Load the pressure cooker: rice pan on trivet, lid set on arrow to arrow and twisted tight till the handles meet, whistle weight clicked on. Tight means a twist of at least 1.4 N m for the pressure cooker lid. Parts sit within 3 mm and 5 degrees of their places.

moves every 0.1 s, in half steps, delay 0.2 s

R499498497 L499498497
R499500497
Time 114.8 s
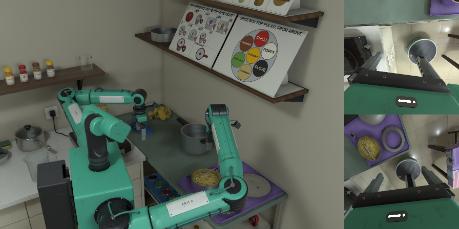C528 R549715564500600500532500405110e554694477 L461737647500600499531499405110e368687654

Re502498501 L499500497e503492503
Re503492499 Le502480501
R498498495e505488498 Le502470501
Re505488498 Le503468503
Re505486498 Le503468503
Re503488499 L499498497e503474503
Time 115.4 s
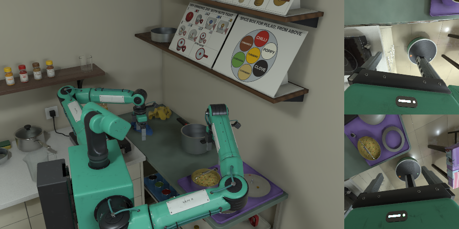C528 R549715564500600500532500405110e555692476 L461737647499600499531499405110e368681654

R499498497e502492501 L499496497e503484503
hold
hold
hold
hold
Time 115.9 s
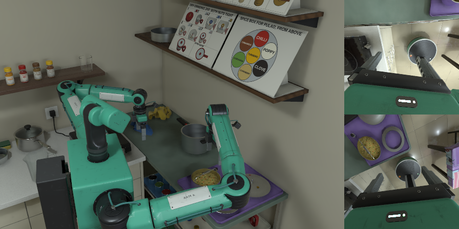C528 R549715564500600500532500405110e555690476 L461737647500600499531499405110e368677654

hold
R497510497e500494494
R497528497e499484489
R497556497e500482481
R499576497e504508489
R499586496e507532492
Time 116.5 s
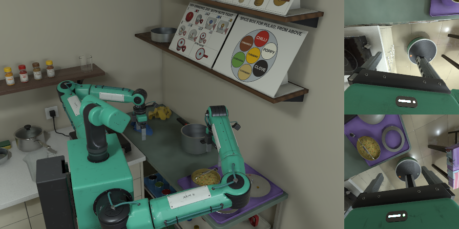C528 R549719565500600500532500405110e555687473 L461737647500600499531499405110e368677654

R499586497
R497566497
R497540497
R497518497
L497498497
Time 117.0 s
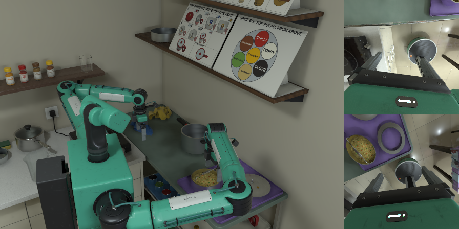C528 R549739565500600500532500405110e557695472 L461737647499600499531499405110e368677654

hold
hold
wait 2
R498496495
hold
R498496495
